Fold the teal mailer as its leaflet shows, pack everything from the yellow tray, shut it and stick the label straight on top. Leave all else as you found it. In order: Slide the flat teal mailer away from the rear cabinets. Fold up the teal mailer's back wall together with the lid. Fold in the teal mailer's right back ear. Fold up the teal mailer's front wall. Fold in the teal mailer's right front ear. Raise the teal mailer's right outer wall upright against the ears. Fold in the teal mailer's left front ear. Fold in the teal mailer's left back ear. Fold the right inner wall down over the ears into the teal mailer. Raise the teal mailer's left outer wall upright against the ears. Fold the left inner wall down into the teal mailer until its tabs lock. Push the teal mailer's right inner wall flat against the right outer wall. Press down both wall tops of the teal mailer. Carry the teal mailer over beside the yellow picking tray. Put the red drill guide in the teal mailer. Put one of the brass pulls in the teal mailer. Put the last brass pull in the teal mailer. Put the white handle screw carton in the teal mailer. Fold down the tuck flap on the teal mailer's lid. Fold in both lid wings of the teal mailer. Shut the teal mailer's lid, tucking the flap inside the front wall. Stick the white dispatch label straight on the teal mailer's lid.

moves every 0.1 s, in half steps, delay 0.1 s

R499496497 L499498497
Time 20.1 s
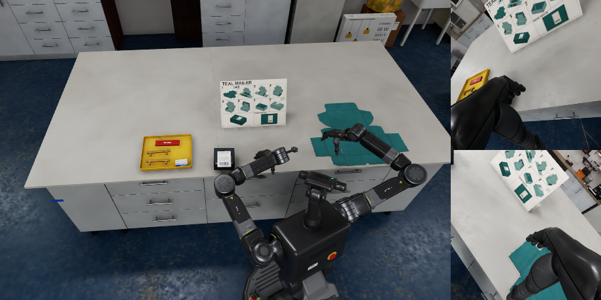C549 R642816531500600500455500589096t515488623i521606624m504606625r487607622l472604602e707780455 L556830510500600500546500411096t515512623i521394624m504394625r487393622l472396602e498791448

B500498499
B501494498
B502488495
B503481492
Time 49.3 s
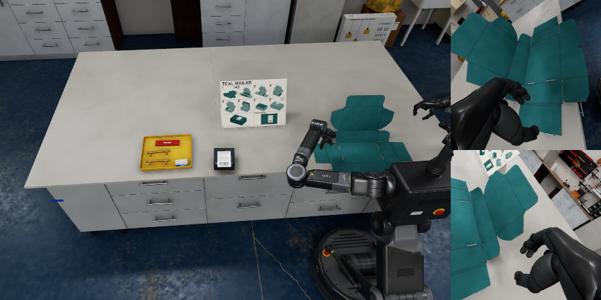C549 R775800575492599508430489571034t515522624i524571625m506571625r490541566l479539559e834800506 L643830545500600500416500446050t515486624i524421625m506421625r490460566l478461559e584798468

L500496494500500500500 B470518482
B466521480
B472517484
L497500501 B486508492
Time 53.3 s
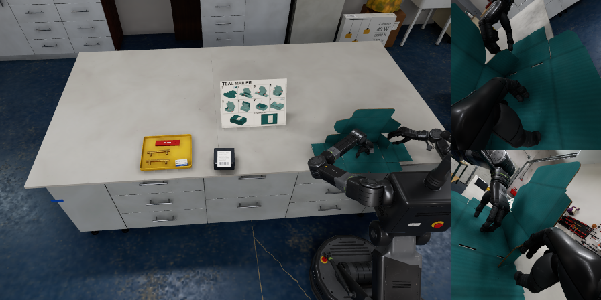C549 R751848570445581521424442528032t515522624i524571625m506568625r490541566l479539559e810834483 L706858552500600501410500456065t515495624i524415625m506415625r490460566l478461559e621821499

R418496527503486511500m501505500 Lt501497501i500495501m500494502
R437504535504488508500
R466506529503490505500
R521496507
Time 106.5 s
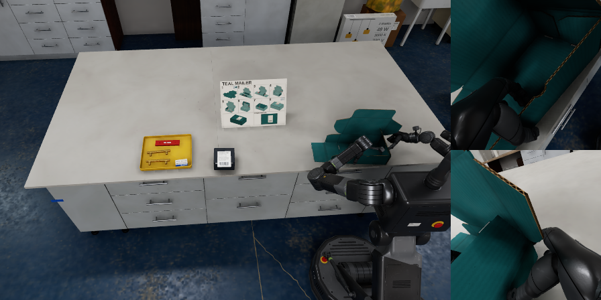C549 R739847565424562482484510598096t516492623i524608623m506607625r490540566l479539559e822819484 L692857542496599485468484406045t514487624i523428624m506426624r490459564l478461559e622834489

R514500494500540500500t500508503i501499500m500496500
R523500486500554500500t499515502i499499500m500491500
R522500484500556500500t499517501i499500500m500487500
R515500486500544500500t501512500m500487500
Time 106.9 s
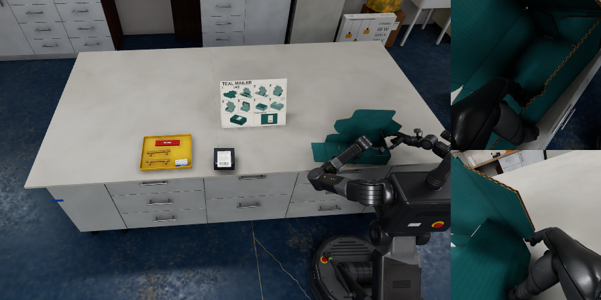C549 R742847564422562501510510599088t514499625i524603625m506601625r490540566l479539559e826818479 L692857542496599485468484406045t514487624i523428624m506426624r490459564l478461559e622834489

R507498492501528498500t502509500m500487500
R502498494501516498500t502510500m500488500
R500500494500510500500t502510500i500502499m500488500
R499500491500508500500t502499500i499500500m500496500
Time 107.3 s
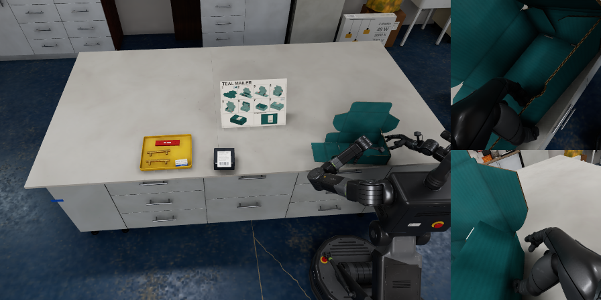C549 R744846562423562515527510596067t513512624i524603625m506584625r490540566l479539559e828821474 L692857542496599485468484406045t514487624i523428624m506425624r490459564l478461559e622834489

R499498491503508499500t502512499i499491502m500494499r500500499l500500499
R497498491505504497500t503527494i499482502m500488497r500500497l500500497
R497498491507502498500t505540488i499476502m500481495
R497496491511504499500t504533487i499480498m500483495r500500497l501500497
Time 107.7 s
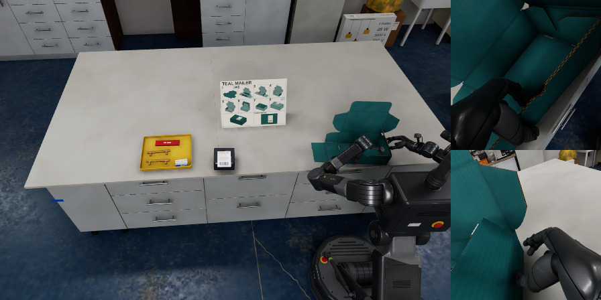C549 R744846560424563519530507595034t515531622i523588628m506573623r490540564l479539558e828823472 L692857542496599485468484406045t514487624i523428624m506425624r490459564l478461559e622834489

R497496489513506498500t503519491i500484496m499486496r500500497l501501498
R495494488517504499500t500501501i500483494m500495500r500500497l501501498
R495492488521502498500t497466513i502498499m500513506r499501504l500500502
R493492487534500498500t497463512i502507500m501518506r499501504
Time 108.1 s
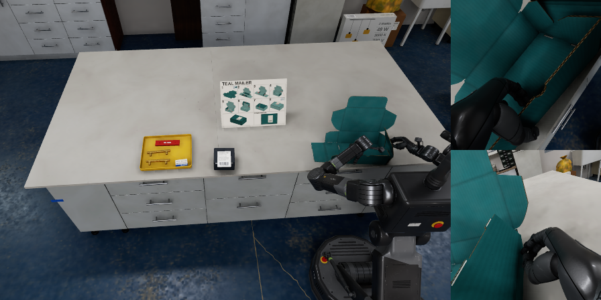C549 R744845557426561528533498594000t518554613i522566624m506558620r491540561l479540555e828825468 L692857542496599485468484406045t514487624i523428624m506425624r490459564l478461559e623834489

R493488487547496498500i502511502l500500502
R490486486565482501500t500482502i501506501r500500502l500500502
R488486486579464502500t501488501i500501500
R485492483580446498500t502490501
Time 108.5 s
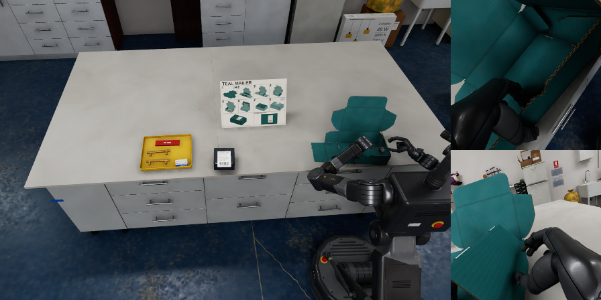C549 R743842555423549542526464590040t513521624i524576625m506575625r490540566l479540558e827833459 L692857542496599485468484406045t514487624i523428624m506425624r490459564l478461559e623834489

R480494483574434492500l500499501
R477492487569426482500t504492501e488494551
R473492487568418469500
R469494484573418454500t506495501
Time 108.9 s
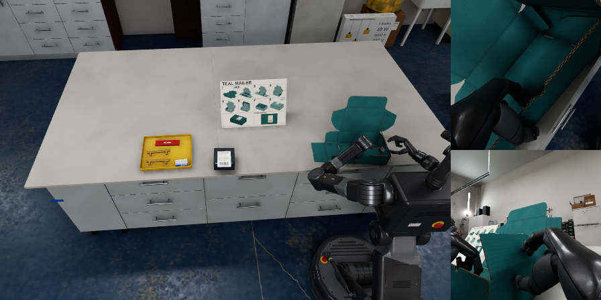C549 R739839551411538526485424564045t512515624i524575625m506575625r490540566l479539560e824837457 L692857542496599485468484406045t514487624i523428624m506425624r490459564l478461559e622834489

R471494478585428443500t506498501
R477498478581446443500t502505500i500497500m500497500
R484506484553466450500t499506500
R490514493526482456500t499501499i500496500m500496500
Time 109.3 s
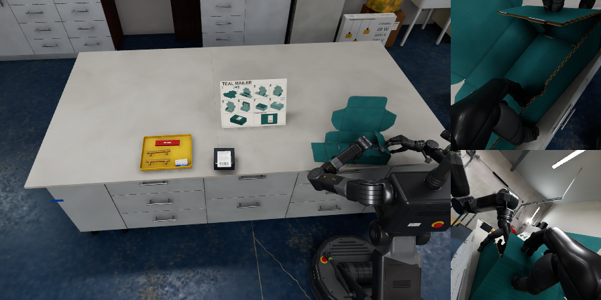C549 R735839547422561514439421504046t516513625i524575625m506574625r490540566l479539560e823829474 L692857542496599485468484406045t515487624i523428624m506426624r490459564l478461559e622834489

R490520497511492459500m500496500
R490528499504498459500m500495500
R488540498500502460500i500496500
R487552500498502466500i500500501
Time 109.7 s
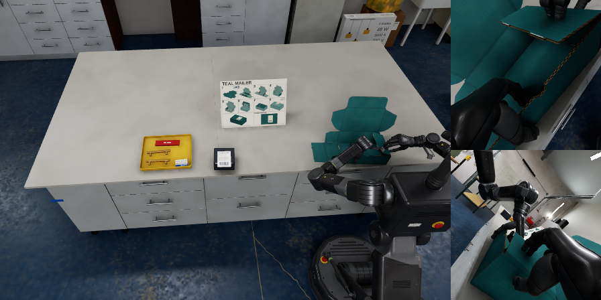C549 R736839546438577517422438495048t515513624i523578625m506575626r490540566l479539560e825820479 L692857542495599485469484406045t515487625i523428624m506425624r490459564l478461559e622834489

R489562501496502472500i501500501
R487566500i501501501m500494500
R485566502t500506500i501497501m500495499
R496502507498500499500t501523497i500487500m500486497r500500498l500501498 L496504507498500499500
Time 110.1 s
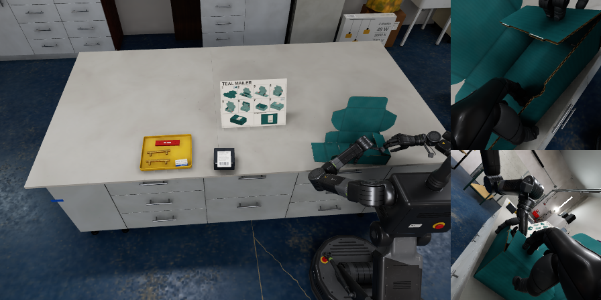C549 R737840546444581518417444495053t515513624i523583625m506579626r490540566l479539560e827816481 L692857542495599485469484406045t515486625i522427624m506425624r490459564l478461559e623834489

Rt503537490i499479498m500478494r500500497l501500497
Rt504537487i499475496m500476492r500500497l501501497
Rt503527488i499477494m500484494r500500497l501501497
Rt501516494i499483496m500494499r500500497
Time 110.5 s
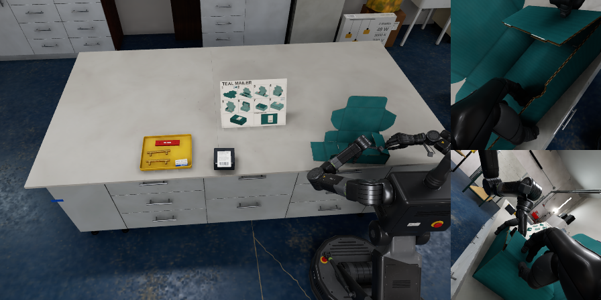C549 R736839548443581517418443495005t517544618i522569624m506557619r490540563l479540557e827816481 L691857543496599485469484406045t515486625i523428625m506424624r490459564l478461559e622834489

Rt500505499i500487497m500495501r500500497l500500498 L501504496
Rt499502501i499488498m500495501r500500497l500500498
Rt500505499i499486497m499493499l500500498
Rt500508497i499485496m499492498r500501498l500501498
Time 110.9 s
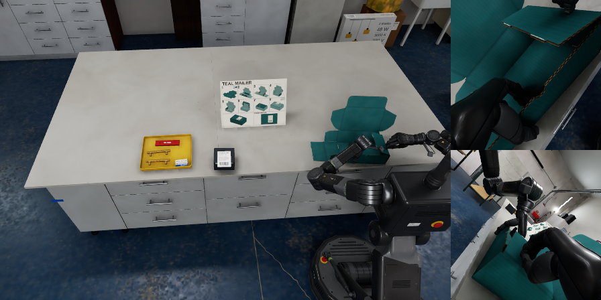C549 R736838547444581517417444495000t518554615i522562623m506551620r490540560l479540554e827816481 L691857543496599485469484406045t515485625i523427625m506424625r490459564l478461559e622834489

Rt501510495i499483495m499491497r500501498
Rt501512494i498482494m500493497l500501499
Ri497481494m500495498r500501498l500501498
Rt500505498i498485495m501501501r500501497
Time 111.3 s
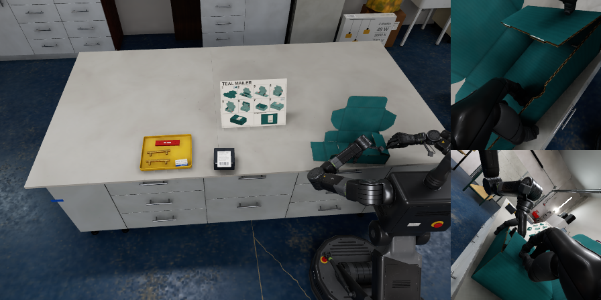C549 R736838547444581518417444495000t518556615i523561624m505542617r490541558l478541552e827815481 L691857543496599485469484406045t515485625i523427625m506424625r490459564l478461559e622834489

Rt499499502i499488497m501504504l500501498
Rt499492504i500492498m501507505r500501498l500501498
Rt497485506i501496500m501508505r500501498
Rt497484505m501508504r499501500l501500500
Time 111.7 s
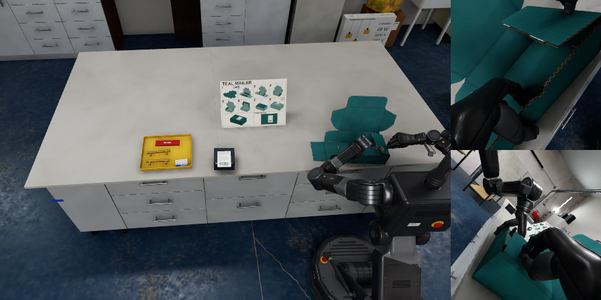C549 R736838547444581518417444495000t518554617i523561625m506545620r490542555l478543549e827815481 L691857543496599484469484406045t515485625i523427625m506424625r490459564l478461559e622834489

R498516499t497484505i501499500m501509504r499500501l500499501 L501514498
Rt497480504i500506501m501517504r500499505l501498504 L499528496
R496516499497500495500t498477503i501513500m501518502r500498509l501497506 L500532494
R494514498493502489500t499481501i500513500m500520500r500500507
